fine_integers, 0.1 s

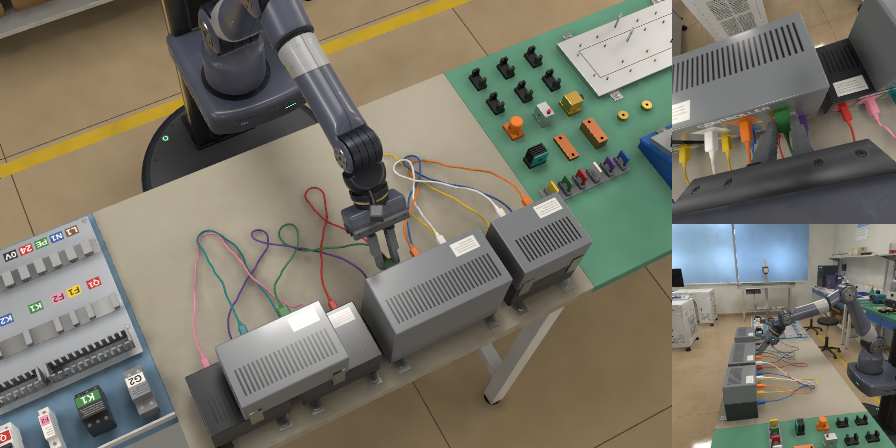R 725 24 127, 62 -2 -79, -1 -100 1, 20. Base. Camera 1268 -398 1503, -42 24 -88, 46 89 2
72514,2386,12672,29545,-88,10170,1978,0,0,0

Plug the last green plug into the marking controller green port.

72882,2381,12736,29411,-97,10576,3,1,0,1
